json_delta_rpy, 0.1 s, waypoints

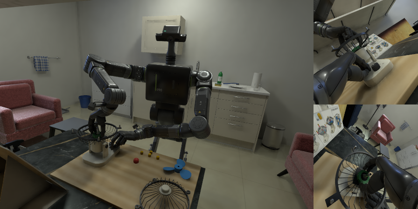R 485 -222 905, 1 0 -100, -27 -96 0, 46, tips 13 16 124, 24 77 126, 5 77 125, -10 43 56, -22 42 51. L 413 -185 794, 60 -44 -67, -54 39 -74, 0, tips 16 -49 121, 25 -52 126, 7 -51 125, -10 -44 56, -22 -42 50. Base. Camera 1086 239 1267, -92 -27 -28, -30 95 6

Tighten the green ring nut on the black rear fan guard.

{"right": {"position": {"x": -0.3, "y": -0.2, "z": 2.1}, "rotation": {"roll": -0.1, "pitch": 0.3, "yaw": 8.9}, "grip": 0.52, "thumb": {"thumb_x": 0.5, "thumb_y": -2.8, "thumb_z": 0.0}, "index": {"index_x": 0.0, "index_y": 3.0, "index_z": 0.0}, "middle": {"middle_x": 0.0, "middle_y": 2.4, "middle_z": 0.0}, "ring": {"ring_x": -0.1, "ring_y": -0.4, "ring_z": 0.9}, "little": {"little_x": 0.3, "little_y": 0.0, "little_z": 0.0}}, "left": {"position": {"x": 0.2, "y": 0.0, "z": -0.5}, "rotation": {"roll": 0.2, "pitch": 0.2, "yaw": 0.0}, "thumb": {"thumb_x": -1.2, "thumb_y": 4.4, "thumb_z": 0.9}, "index": {"index_x": -1.3, "index_y": 2.5, "index_z": -1.3}, "middle": {"middle_x": -0.7, "middle_y": 1.2, "middle_z": -1.0}, "ring": {"ring_x": 0.3, "ring_y": 0.4, "ring_z": 0.4}, "little": {"little_x": 0.5, "little_y": 0.0, "little_z": 0.4}}, "base": {"forward": 0.0, "left": -0.6, "turn_left": 0.0}}
